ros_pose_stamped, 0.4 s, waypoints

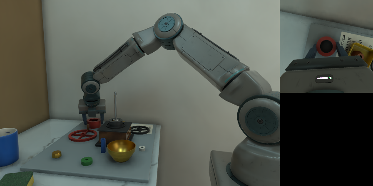R 667 -257 37, 21 -46 -86, -91 -41 0, 63. Camera 257 504 316, 24 -96 -17, -97 -25 1
pose: {position: {x: 0.6670, y: -0.2568, z: 0.0373}, orientation: {x: 0.810, y: -0.525, z: 0.219, w: 0.142}}
gripper: {position: 0.0630}

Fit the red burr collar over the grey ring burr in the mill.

pose: {position: {x: 0.6672, y: -0.2569, z: 0.0671}, orientation: {x: 0.810, y: -0.525, z: 0.219, w: 0.142}}
gripper: {position: 0.0531}
